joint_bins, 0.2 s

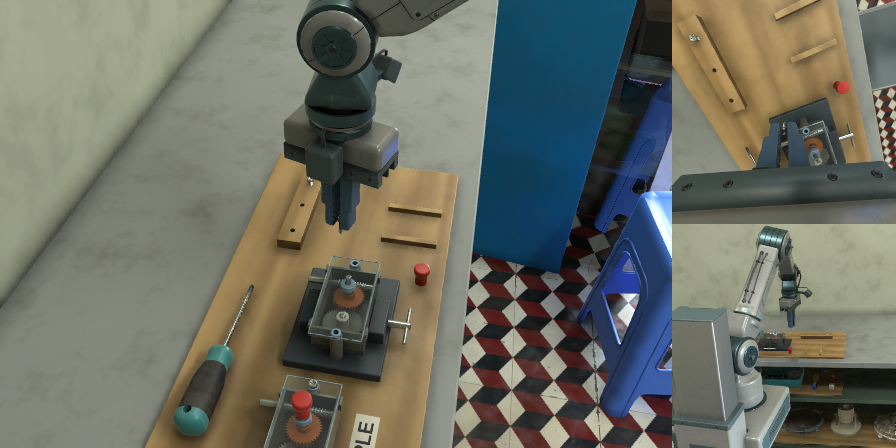R joints 17 37 22 92 -16 54 -70, 613 -15 922, 0 0 -100, -99 16 0, 8. Torso joints 492. Camera 414 541 1438, 26 -70 -67, -94 -34 -1

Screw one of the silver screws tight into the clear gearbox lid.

129 123 135 141 123 122 111 0 128
